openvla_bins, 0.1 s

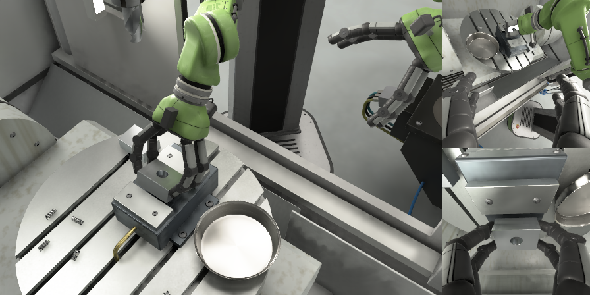R -102 50 785, -34 87 36, 81 47 -36, 63, tips 18 -39 146, 18 40 146, -18 40 146, -18 -39 146. L 220 -109 717, -72 43 54, -34 -90 26, 126, tips 18 74 147, 18 -74 147, -18 -74 147, -18 74 147. Camera 742, 1 -63 -78

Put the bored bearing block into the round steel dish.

139 129 118 133 131 126 98 128 128 128 128 128 128 128 128 128 128 128 128 128 128 128 128 128 128 255 128 128 128 128 128 128 128 128 128 128 128 128
